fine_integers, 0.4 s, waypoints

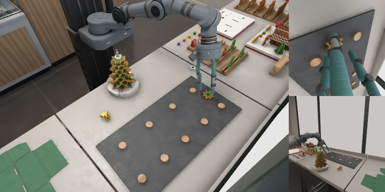R 799 61 53, 38 -24 -89, 83 51 22, 57. Base. Camera 1044 -551 725, -48 43 -77, 70 72 -3
79915,6100,5283,13544,23060,-121,5671,0,0,0

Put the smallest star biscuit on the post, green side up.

80944,5592,3180,13602,22997,-94,5673,3,-69,-1
